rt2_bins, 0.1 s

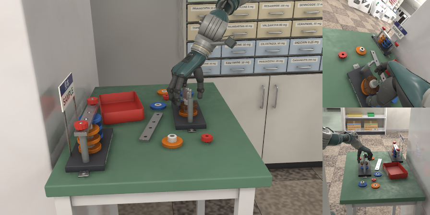R 487 1 70, -1 0 -100, 79 62 -1, 72, tips 15 3 125, 24 90 126, 6 90 126, -10 40 66, -22 39 60. Camera 452 920 406, 12 -92 -37, -99 -12 -3

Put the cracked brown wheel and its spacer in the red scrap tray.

0 128 128 125 128 128 128 85 128 128 128 128 128 128 128 128 128 128 128 128 128 128 128
